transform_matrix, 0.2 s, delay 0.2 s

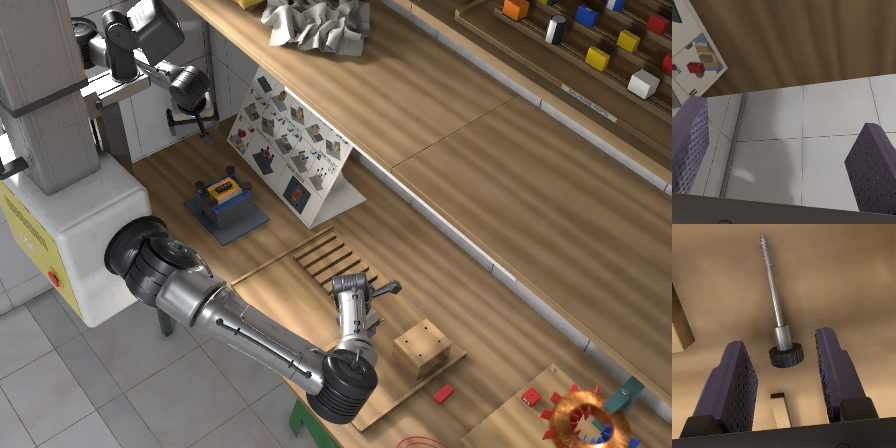R 430 -372 48, 22 -2 -97, -8 -100 0, 42. L 434 250 252, 16 30 -94, -88 47 0, 94. Base. Camera -344 -1048 1544, 47 47 -74, 73 -68 3
right matrix: 0.971 -0.080 0.224 0.430 -0.077 -0.997 -0.018 -0.372 0.225 0.000 -0.974 0.048; gripper: 0.042
left matrix: -0.443 -0.882 0.163 0.434 -0.829 0.471 0.302 0.250 -0.343 -0.001 -0.939 0.252; gripper: 0.094
base: 0.000 0.000 0.000

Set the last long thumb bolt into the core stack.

right matrix: 0.969 -0.083 0.232 0.430 -0.080 -0.997 -0.023 -0.372 0.233 0.003 -0.972 0.025
